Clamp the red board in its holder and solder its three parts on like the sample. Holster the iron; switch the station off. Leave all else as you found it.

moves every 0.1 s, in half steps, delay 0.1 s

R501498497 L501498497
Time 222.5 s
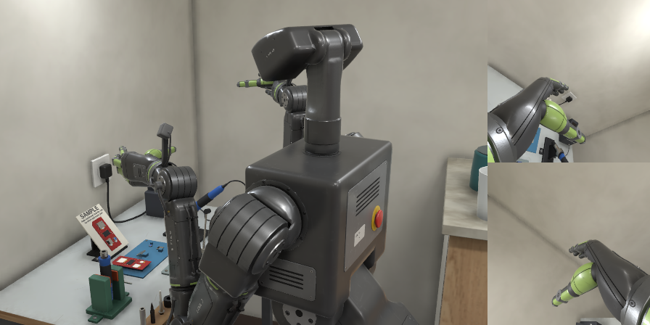C517 R506554626415500552552494585096t515488623i521606624m504606625r487607622l472604602e535632580 L443582541505500600600495495096t515512623i521394624m504394625r487393622l472396602e477651462

Lm500502500
R500496496 Li498500500m500519499r500511501l500502501
R500496496 Li496500500m500544485r500542494l502524507
Li495500500m502554462r502563467l506554496
Lm502539457r503549448l507560468
Li498500500m502516470l505537455
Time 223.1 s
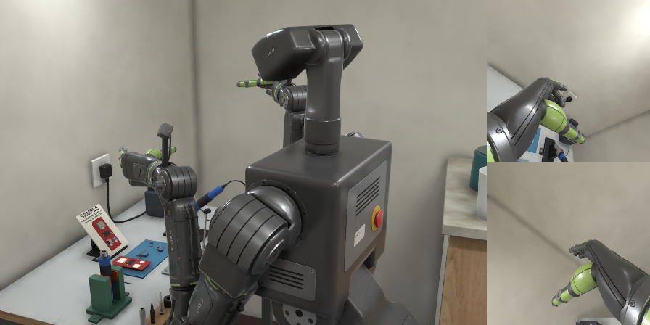C517 R506554626415500552552494585096t515488623i521606624m504606625r487607622l472604602e534632580 L443582541505500600600495495076t515512623i517395624m505448598r489451601l476440605e477651462

Ll501510466
Lm500501494
Lm500500496r500500498l500498495
R495496498504500499500 L499502496501500502500r500499496l501499497
R486494497509500496500t500501500i500499500m500499500r500499500l500499500 L497506493498502507500t500499500i500501500e482504475
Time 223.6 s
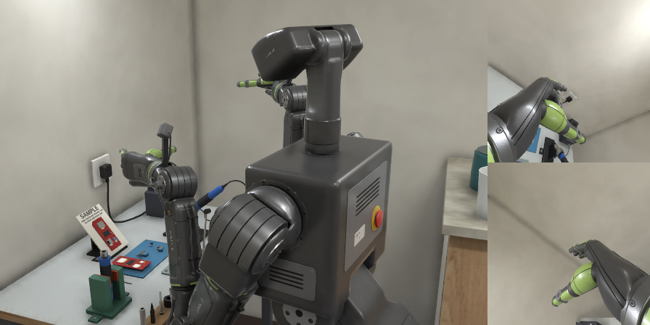C517 R506554626415500552552494585096t515488623i521606624m504606625r487607622l472604602e534632580 L443582541505500600600496495072t515512623i515394624m506456575r490460569l478461561e477651462

R468492495520500490500t500504501i500498501r500498500l500499501 L494516490496504512500t500496501i500503501m500500499e461506449
R448492494532500483500t500510503i500495502m500497501 L491526487495508519500t500490503i500510503m500500498r500500498l500500498e446506422
R431492488545498478500t500508502m500497500l500499501 L492536484493512526500t500492502i500508502r500500498e436500400
R420494482553496477500t500501500i500499500m500499499r500499500l500501500 L494538483491516531500t500497501i500503501r500500499l500500499e441494396
R419498478558496478500t500500499m500501500r500497500l500498501 L494536485489518532500t500503499i500496499m500500501l500500501e450486408
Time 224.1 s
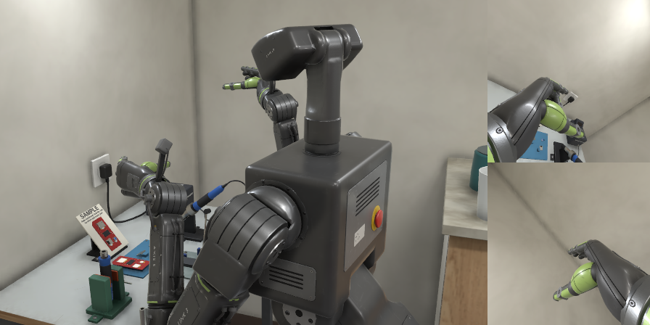C517 R493552625414497551548463579090t515497625i521599626m504603626r488605622l472603603e539637578 L441589538511506599598513488058t515503625i515405627m506456573r490460565l479461558e466652446

R422500474560494477500t500508501i500499500m500499500r500495500l500496502 L496530489486518531500r500500501e453476422
R425502473560492479500t500501500i500504499 L495524493484518532500t500499500i500499500e446466433
R432504473560492479500t500509501i499500500m500495500r500496500l500499501 L495518498484520532500t500490502i500509502m500500498r500500498l500500498e441454441
R436508473562492478500t500496499i500503499m500495500r500498500 L491516499484520530500t500495501i500503501m500501500r499500500l501500500e437444447
R439510474562490478500t500497499i500500499m500495500r500498500 L484510498484518530500t500486502i500512502m500500498r500500498l500500499
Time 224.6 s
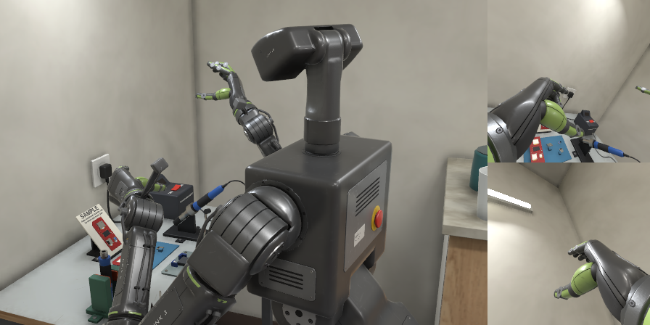C517 R472553618410490543532418547083t515502626i520598626m504600625r488598622l472597606e549641576 L440596537524524594587538468055t515501626i515405627m506456573r490460565l479461558e452644426

R441516474562488476500t500496499i501499499m500496500r500498500l500499500 L481506495481516529500t500503499i500497499m500500501r500500501l500500501
R443518475563488476500t500500499i500498499m500497500r500497500l500498501 L478502493479516529500t500491501i500509501m500500499r500500499l500500499
R446520476562488476500t500502500i500496500m500497500l500500501 L475502490477516528500t500506498i500495498m500500502r500500501l500500501
R448522475562488476500t500508501m500497500r500497500l500497501 L475500484477514528500t500496500i500504500m500500501l501500500
R451524474562486476500t501519501i500491501m500494500 L477500479476512526500t500486500i500513501m500500497r500499498l500499498
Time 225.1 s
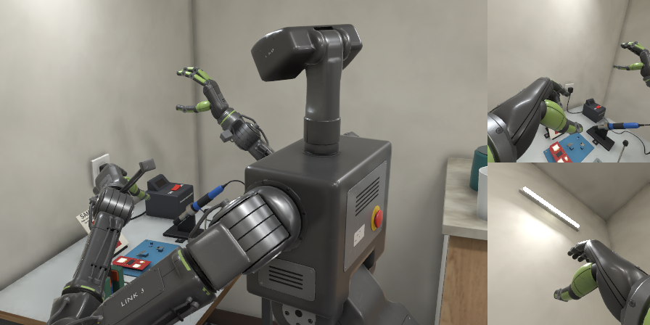C517 R455559611404491527508401494080t515500624i521595626m504594625r488595622l472597606e554636582 L435599536528548583567552447049t515496626i515409627m506457573r490460565l479461559e436624415

R453522473562486478500t500505500i500498500m500499500r500497500l500498501 L479504478475514525500t500501500i500499500m500500501r500500501l500500501
R455522472563486480500t500511499i500493500m500496500e477458528 L482506475476514522500t500495500i500506500m500500499r500500499l500500499
R457522472563486480500t499493499i500502499m500499500l499500500e470456527 L483506472477514519500t500509498i500489497m500500502r500500502l500501502
R461522470563484480500t500496500i500501500m500498500r500497500 L487508471477514519500t500507498i500493498e489442483
R465522471562482483500t500494500i500499500m500498500r500496500l500498501 L489508472477514518500t500506498i500495498
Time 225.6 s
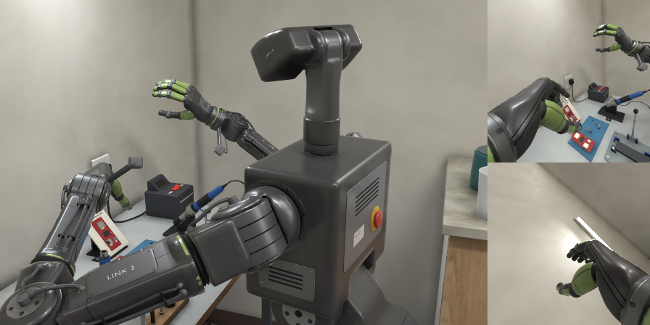C517 R442566604401499512494421439065t515510625i521589626m504590625r488592622l472592608e550625589 L429601530524570567548551429044t515493625i515412626m506457573r490460565l478461559e429605407

R468522472562482483500i500497500 L488506470476516516500t500497499i500503500
R469524475561484481500i500501500l500498501 L484506470476518516500t500485500i500514500m500500498r500500498l501499498
R471524479560484479500t500503500i501500500m500499500r500498500l500498500 L483502468473518515500t500499498i500502496m500500501r500501500l501500500
R471526481562482478500t501515499i500493500m500496500r500496500l500497500 L482500464473518515500t500497499i500503500m500500501r499500500
R473526480560480477500t500502500i500497500l500498500 L479498463475520514500t501491499i501509499m500500498r500500498l500500499
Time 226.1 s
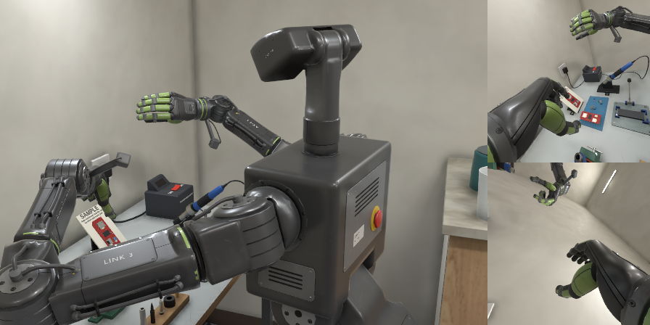C517 R432574598401514499496470405065t515509625i521589626m504587625r488587622l472588609e540610595 L425604521520587545529539412038t515490623i515416624m506457574r490460566l479461559e428595405

R473528480559480475500t500499500i500501500m500499500r500497500l500498500 L475494458475522512500t500502496i500500494m500499500r500499500l500500501
R471530481559480475500t499496500i500498500m500498500r500498500l500498500 L474492454474524510500t500504493i500497492m500500501r500500501l500500501
R471528479559480475500i500500499m500499500l500499500 L474490450474526510500i499494492l500500501
R472524477558480473500t500501500i500497500m500496500r500498500l500498500 L474492444476528509500t499499493i499500496
R476522477556480474500t500503500i500499500m500499500r500497500l500497500 L473494440475530507500t500492498i500507498m500500499r500500499l500500499
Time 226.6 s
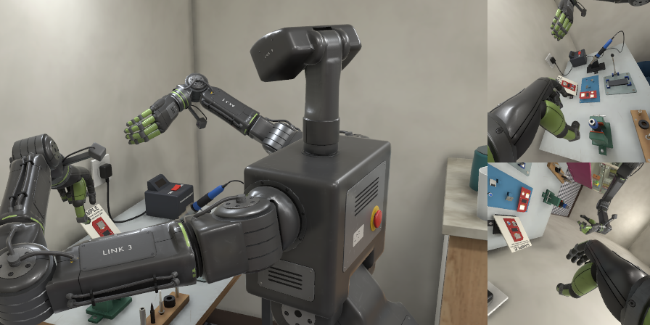C517 R424584593408538496515525404058t515511625i521584625m504584625r488583622l472585609e526592594 L417604508517597519504519402039t515490617i515417616m506457574r490460566l479461560e426589406

R481516479553480475500t501514499i500493500m500496500 L476496443476528505500t500498496i500502496m500499500r501500500l501500500
R485508482547482478500t500506500i500497500m500498500 L480498448480526503500t500496498i501504499m500500499r500500499l501500499
R491502488536486482500t501513498i500492499m500494499 L486498458484520502500t500491498i501508499m500500497r500500497l501500498
R497500493524492489500t499494500i500499500m500499500 L492498473490512502500t500501500i500500499m500501500r499500500l500499500
R501498497511496496500i500501500 L498498488496506501500t500496499i500504497m500500499r500500499l500500499
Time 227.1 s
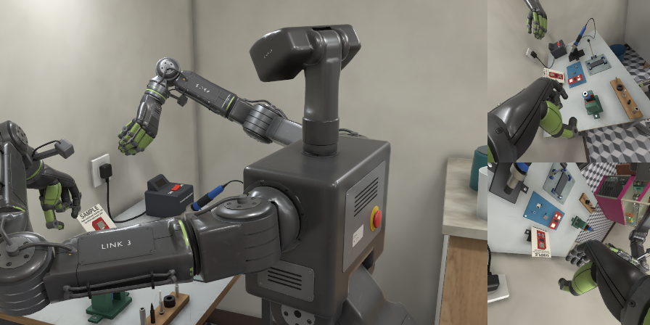C517 R420588589417556502537556426039t516524624i521577625m504578625r488581622l472582609e513577587 L411604494515599498481501402025t515481612i516426613m506456572r490460564l479461558e426586408

L503498497498502501500t500506497i499494498m500500502r500500502l500500501
Lt500499498i500499500m500500501r500500501
L503498501t500505498i499495500m500500502l500500501
Lt500503499r500500501
hold
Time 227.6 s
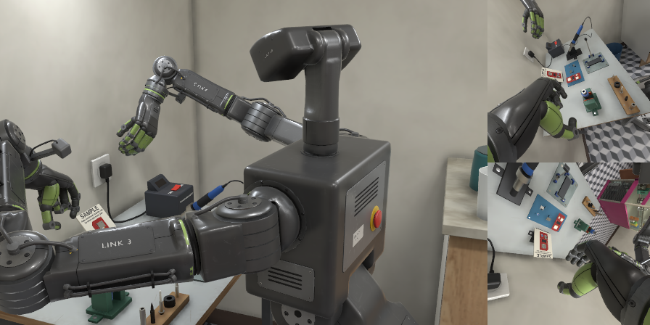C517 R420588589418557502538558428050t514515624i521579625m504579625r488581622l472582609e512575586 L411604493514599497480500402031t515485610i515421611m506457574r490460566l479461559e426586408

hold
hold
hold
R504498499 L504496500
R506498498
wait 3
B502496498
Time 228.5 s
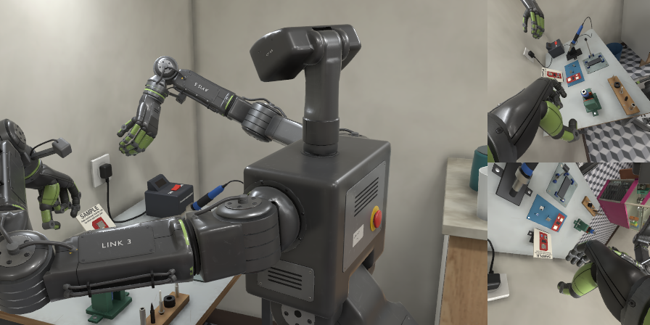C517 R420588588418557502538558428050t514515624i521579625m504579625r488581622l472582609e513576587 L411604493514599497480500402033t515487609i515420611m506457575r490460566l479461559e426585409

B509487491
R503498503500500500500 B517474483
B524462475
B528455471
B531452469
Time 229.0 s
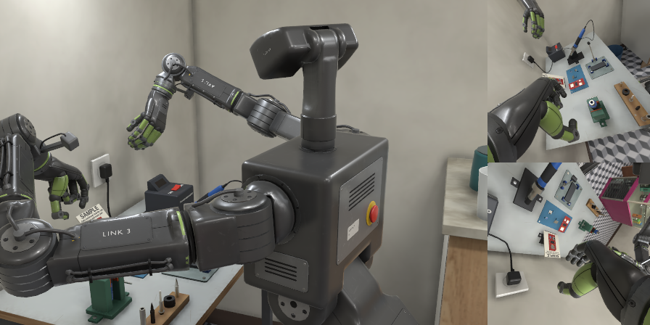C517 R425588604418557507535558427050t514515624i521579625m504579625r488581622l472582609e518576599 L412604510514599497475500403033t515487609i515420611m506457575r490460566l479461559e422585427

B530452470
L502496489 B526458473
B520467478
B513479486
B505491494
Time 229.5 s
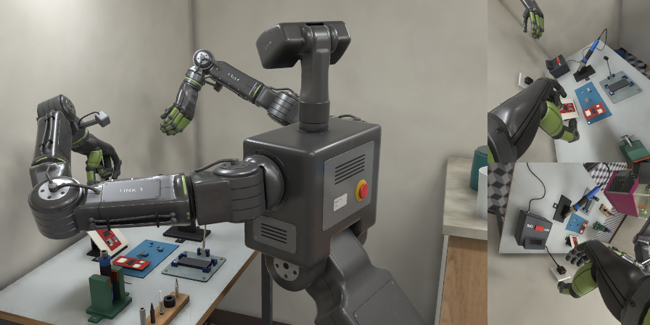C517 R441589646419557515527558423050t514515624i521579625m504579625r488580622l472582609e532576629 L418604553513599494465499406033t515487609i515420611m506457575r490460566l479461559e419585466

hold
hold
hold
hold
hold
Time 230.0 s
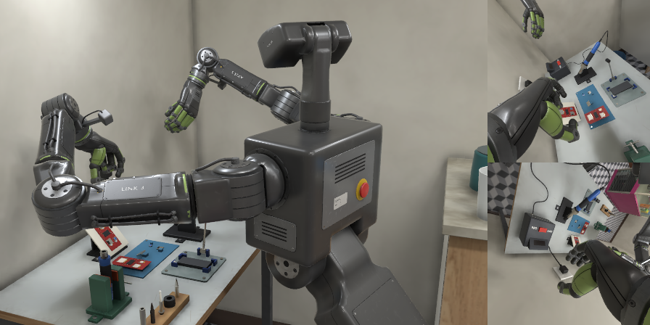C517 R443587647420557516526558423050t514515624i521579625m504579625r488580622l472582609e534575631 L419603555514599495464500407033t515487609i515420611m506457575r490460566l479461559e419585470

hold
hold
hold
hold
R502524499 L502524499
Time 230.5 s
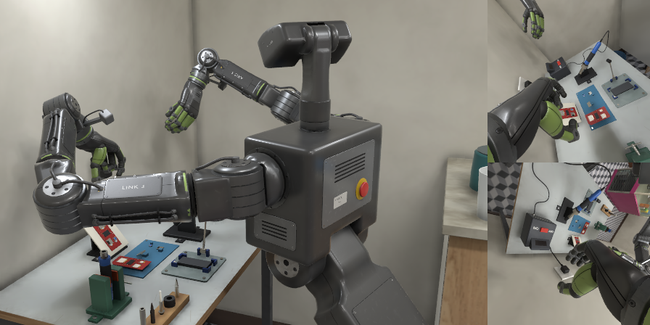C517 R443588648420557516526558423050t514515624i521579625m504579625r488580622l472582609e534575632 L419604556513599495464500407033t515487609i515420611m506457575r490460566l479461559e419585470

R502552499 L502552499
R502580499 L502580499
R500596500 L499596498
R502604499 L501602497
R501600497 L501598497501502502500
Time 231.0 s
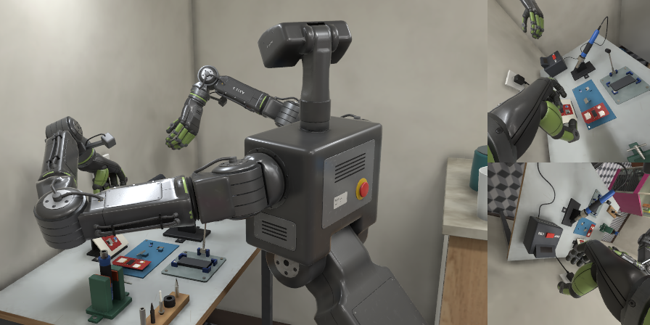C517 R443604649420557516526558423050t514515624i521579625m504579625r488580622l472582609e537585634 L418620556513599495464500407033t515487609i515420611m506457575r490460566l479461559e420593467

R502578499 L501578497e506528493
R502552499 L501554497e503514497
R502526499 L502526499
L502506499
R503498497
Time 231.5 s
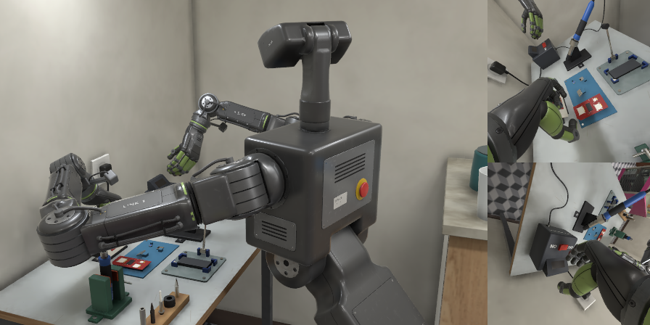C517 R442623649420557516526558423050t514515624i521579625m504579625r488580622l472582609e540595634 L418639556513599495464500407033t515487609i515420611m506457575r490460566l479461559e422599465

R503498497
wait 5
R502496499
hold
hold
R502498499
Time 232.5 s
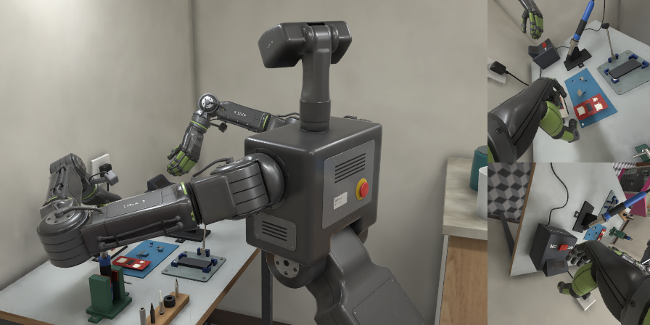C517 R442623648420557516526558423050t514515624i521579625m504579625r488580622l472582609e540595634 L418639556513599495464500407033t515487609i515420611m506457575r490460566l479461559e422599465

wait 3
Le497478497
Le494466500
L502498499502500499500e495466498
Le496468500
Le497474499
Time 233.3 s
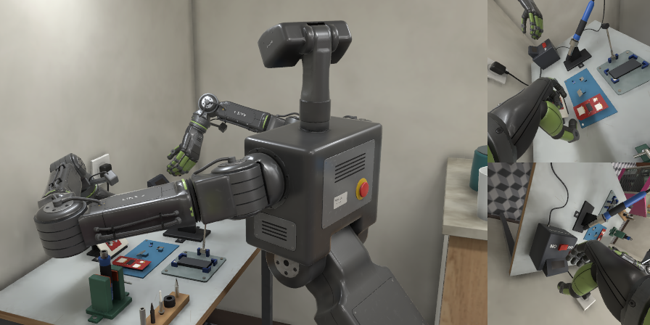C517 R442623648420557516526558423050t514515624i521579625m504579625r488580622l472582609e540595634 L418639556513599495464500407033t515487609i515420611m506457575r490460566l479461559e421594464

L501496497
hold
R502498499
hold
hold
R509514496501500502500 L507514502
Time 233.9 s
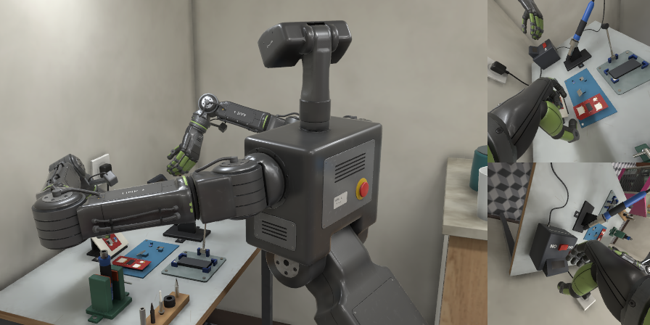C517 R442623649420557516526558423050t514515624i521579625m504579625r488580622l472582609e540595634 L418639556513599495464500407033t515487609i515420611m506457575r490460566l479461559e420590463

R517530494501502504500 L510532505502500499500
R516536496 L511544506e500514506
R509530496501500502500 L511546506504500499500e500514506
R506528498 L510540505
R504524499 L508532503502500499500
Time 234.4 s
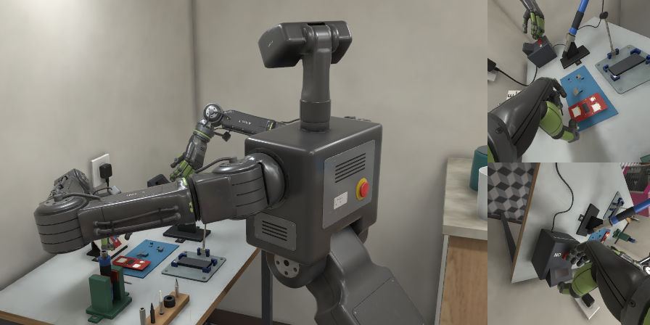C517 R444631648419556517524559423049t514515624i521578625m504579625r488580622l472582609e544600635 L420649557514599497464502407033t515487609i515420611m506457575r490460566l479461559e421593464

R504516500 L505516502
Ri502506501
R501512504i502508501 L501500502
R501508502i503509501
R500486500i502509501
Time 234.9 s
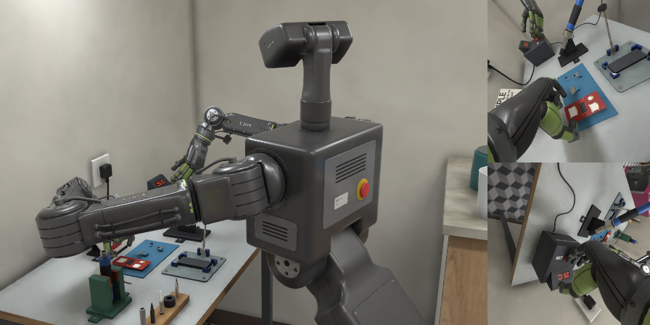C517 R445633647418555517524559423047t514515624i520574625m504579625r488580622l472582609e545601634 L421652558514599498464503407033t515487609i515420611m506457575r490460566l479461559e421595465

R502468499i502510501
R501456497i501507500
R501456497i500498500
R503470497i499496500
R502488499i499496500
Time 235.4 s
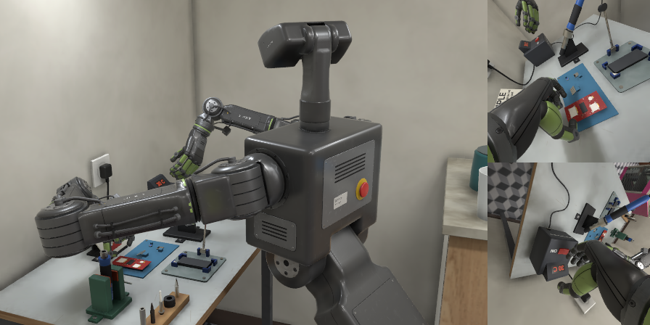C517 R445624647419556517525559423052t514515624i522583626m504579625r488580622l472582609e544598635 L421652558514599498464503407033t515487609i515420611m506457575r490460566l479461559e421595464

Ri499498500
hold
hold
hold
hold
L501516497
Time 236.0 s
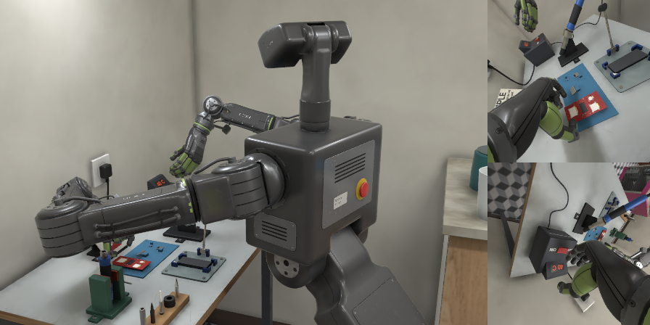C517 R445624647419556517525559423050t514514624i521580626m504579625r488580622l472582609e544597635 L421652558514599498464503407033t515487609i515420611m506457575r490460566l479461559e421595464

L499532496
L500536496
L502528499501502502500
L502516499
hold
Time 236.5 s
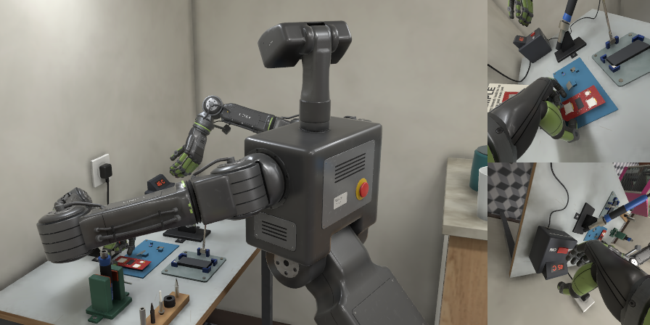C517 R445624648419556517525559423050t514514624i521580626m504579625r488580622l472582609e544597635 L420659558514599498464503407033t515487609i515420611m506457575r490460566l479461559e421598465

hold
Lt501495497i501504496
hold
Lt501496498i501504498
Lt500497500i500501500
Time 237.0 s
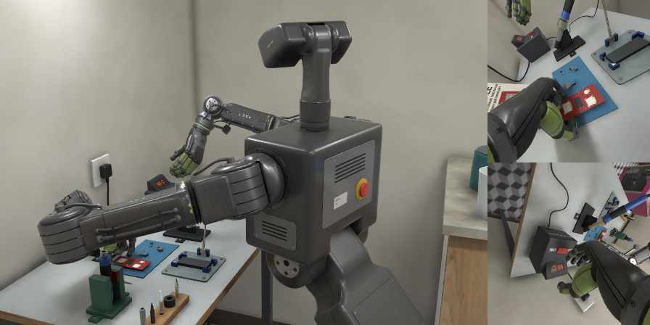C517 R445624648419556517525559423050t514514624i521580626m504579625r488580622l472582609e544597635 L421660557513599498463503407028t516483607i516423608m506457575r490460566l479461559e421599465

Lt500497499i500503499m500500499r500500499
Lt500497500i500503500m500500499r500499500
Lt500498499i500503499r500500499
Lt500497499i500504499m500500498r500500498l500500498
Lm500500497r500500497
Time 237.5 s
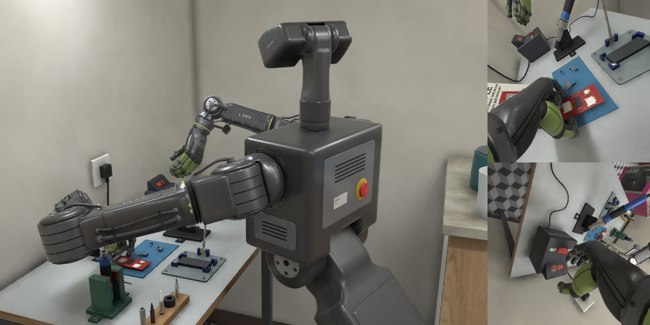C517 R445624648419556517525559423050t514514624i521580626m504579625r488580622l472582609e544597635 L420660557513599498463503407025t516481607i516425608m506457574r490460566l479461559e421599465

Lm500500497l501500498
Lm500500497r500499498l501499498
hold
hold
R510498492501492502500 L503478501
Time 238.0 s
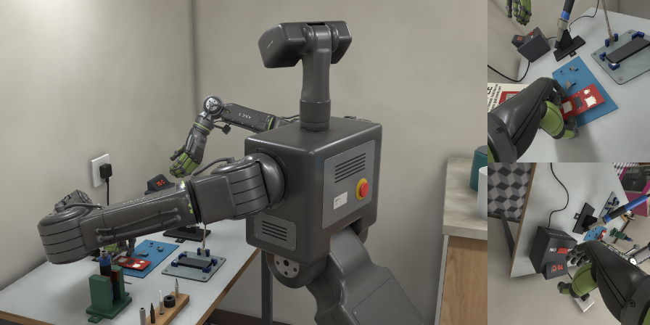C517 R445624648419556517525559423050t514514624i521580626m504579625r488580622l472582609e544597635 L420660557513599498463503407025t516481606i516425607m506456569r490459562l479460556e421599465

R516498485500484504500 L509460501
R524498480500476506500 L530458499
R529498476501470508500 L553472499
R530498473502466510500 L575488499e500488489
R529500470502464510500 L592498499
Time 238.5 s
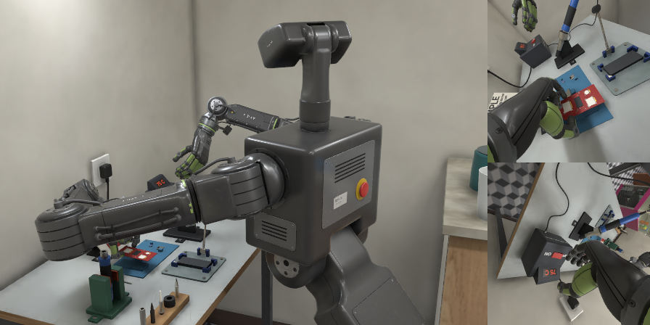C517 R449624643415552503534561429050t514514624i521580626m504579625r488580622l472582609e548599636 L426653557513599498463503407025t516481606i516425607m506457569r490459562l479460556e421596463

R530500471501466508500 L599502501
R530500471501466508500 L598504499
R528500472501466508500 L587506499
R527498470501464508500 L577508498503500501500
R527498470501464508500 L562508500
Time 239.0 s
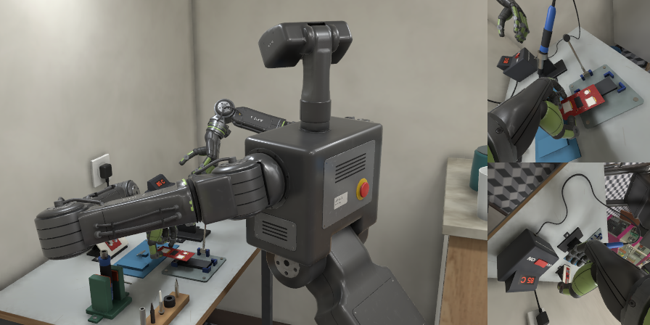C517 R456624634414545475550565444050t514514624i521580626m504579625r488580622l472582609e553602637 L451654557513599497463502407025t516481606i516425607m506457569r490459562l479460556e421595462

R527498470501466508500 L546508497e499502513
R527500470501466508500 L527506498
R527500470502464510500
R527500470502464510500
R527498470501466508500
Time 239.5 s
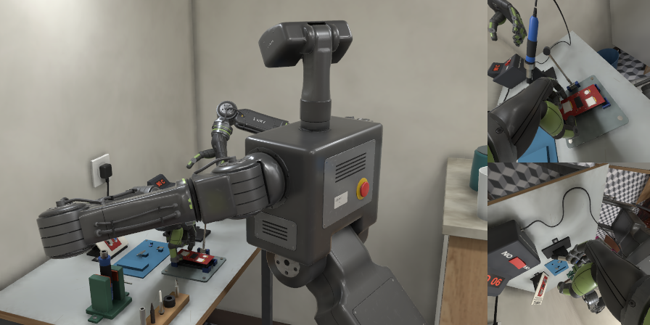C517 R464624625424538448560571463050t514514624i521580626m504579625r488580622l472582609e554603636 L462656557513599498463503407025t516481606i516425607m506457569r490459562l479460556e421596465

R525498471501466508500
R525498469501464508500
R525498469501464508500
R526498468503466507500e501488504
R526498467503466507500e503476507
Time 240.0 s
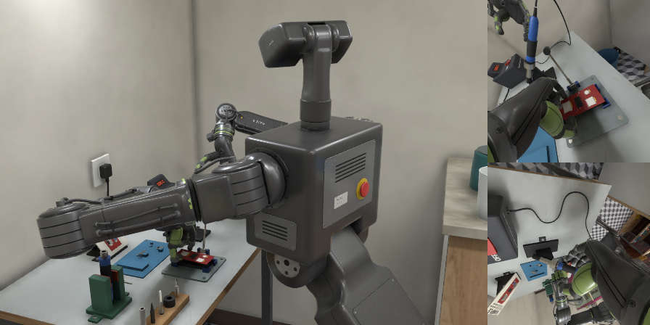C517 R471624617442534426563576485050t514514624i521580626m504579625r488580622l472582609e554605636 L462656557513599498463503407025t516481606i516425607m506457569r490459562l479460556e421596465

R522500468501466508500t501496500i500503500m500504500r500503500l500504500e500480504
R513510463501472508500e496498500
R505520457500480506500t500495500i500505500m500505500r500505500l500504500
R498526460501488502500t500495500i500505500m500505500r500505500l500504500
R492524467
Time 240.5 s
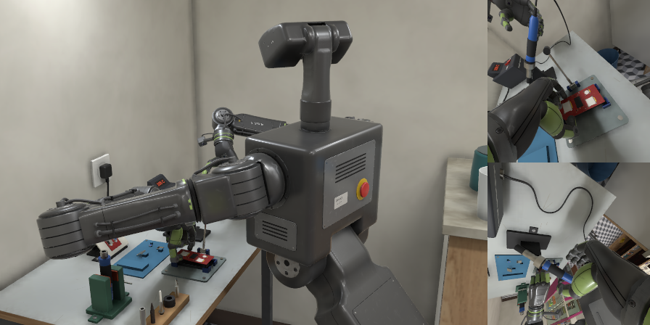C517 R477627606462531413559581503058t515511624i521583626m504583625r488584622l472587609e554602637 L462656557513599498463503407025t516481606i516425607m506457569r490459562l479460556e421597465

R495514481500500500500
hold
R502498499
hold
hold
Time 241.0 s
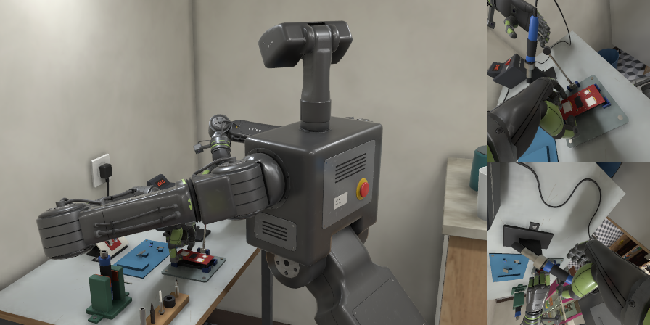C517 R475630602463532413559581504065t515507624i521587626m504587625r488587622l472590609e553605636 L462656557513599498463503407025t516481606i516425607m506457569r490459562l479460556e421596465

hold
L501498497
hold
hold
hold
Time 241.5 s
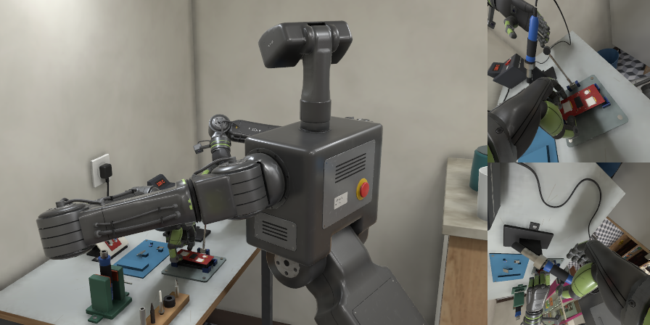C517 R475630602463532413559581504065t515507624i521587626m504587625r488587622l472590609e553605636 L462656557513599498463503407025t516481606i516425607m506457569r490459562l479460556e421596464

L501506497499498496500
L503514497497498493500
L503516497
L503514497501500497500
L502508499
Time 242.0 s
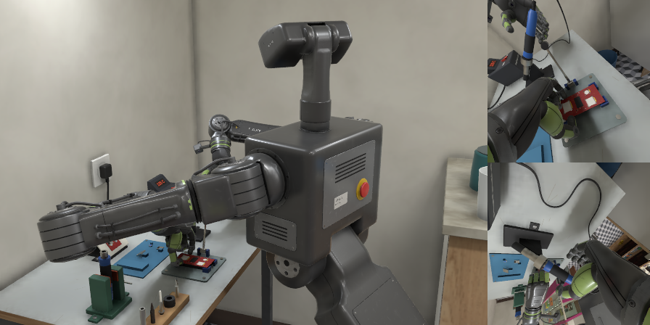C517 R475630602463532413559581504065t515507624i521587626m504587625r488587622l472590609e553605636 L462659556517599497464503407025t516481606i516425607m506457569r490459562l479460556e421598464

Li500503499r500500499
Lt500499500i500501500
Lt500501500i500499500r500500501
Lt499503501i500497500r500500501
Lt499505503i499495503
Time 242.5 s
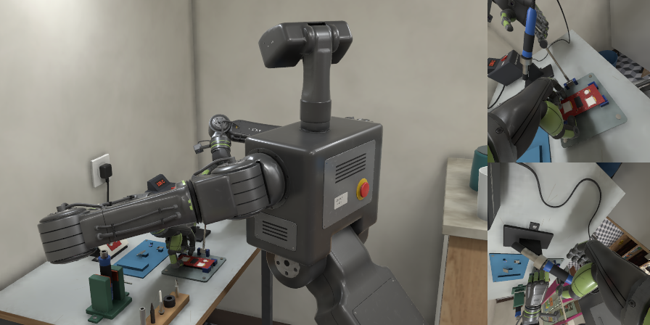C517 R475630602463532413559581504065t515507624i521587626m504587625r488587622l472590609e553605636 L462660557517599498464504407026t516481606i516425607m506457569r490459562l479460556e422598464

Lt499505504i499495504
Lm500500503r500500502l500500502
Lm500500504
Lm500500504r500500502
Lr500500502l500501501
